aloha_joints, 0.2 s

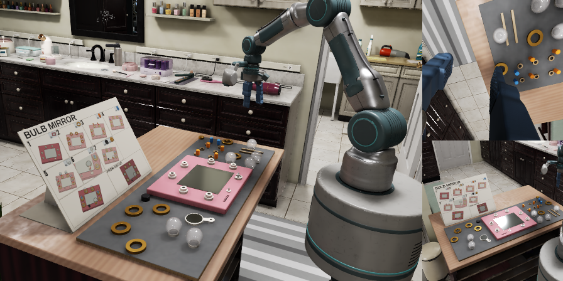R joints 11 32 88 1 60 -4, 617 -111 199, 0 2 -100, 13 99 2, 62. Torso joints 200. Base. Camera -321 1061 609, 65 -67 -37, -70 -71 6
[0.195, 0.566, 1.529, 0.023, 1.048, -0.073, 0.69, 0.200, 0.000, 0.000, 0.000]

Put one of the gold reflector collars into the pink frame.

[0.161, 0.635, 1.488, 0.047, 1.012, 0.105, 0.69, 0.200, 0.000, 0.000, 0.000]
